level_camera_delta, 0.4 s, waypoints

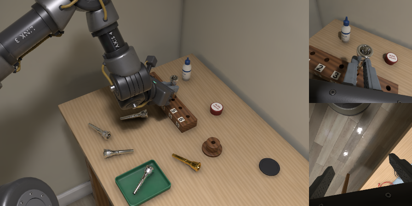R -108 625 162, 0 100 0, 24 0 97, 110. L 60 750 786, 61 50 62, 71 0 -70, 13. Camera 1623, 0 72 69, 100 -1 0

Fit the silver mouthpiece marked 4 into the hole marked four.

R500500500 L501509500500500500487
